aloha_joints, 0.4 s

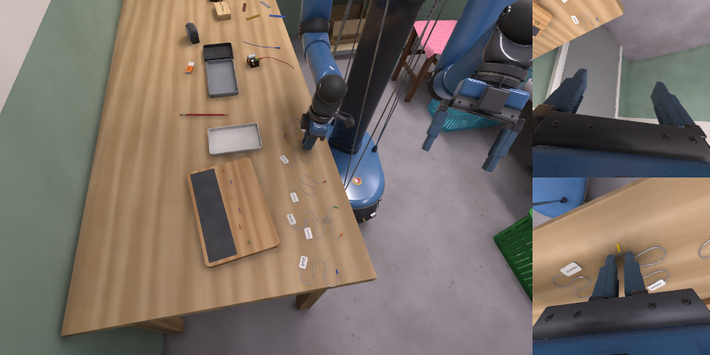R joints -31 0 102 -9 -102 91, 401 -63 20, 8 -14 -99, 88 48 0, 14. L joints 6 14 137 1 -110 -6, 534 257 323, 66 5 -75, 0 100 6, 94. Torso joints 690. Camera 976 100 739, -47 -25 -85, -48 88 0
[0.101, 0.239, 2.399, 0.023, -1.915, -0.107, 1.00, -0.544, -0.001, 1.779, -0.161, -1.781, 1.583, 0.15, 0.690]

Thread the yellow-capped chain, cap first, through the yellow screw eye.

[0.102, 0.240, 2.398, 0.023, -1.915, -0.107, 1.00, -0.544, -0.001, 1.755, -0.160, -1.757, 1.586, 0.15, 0.690]
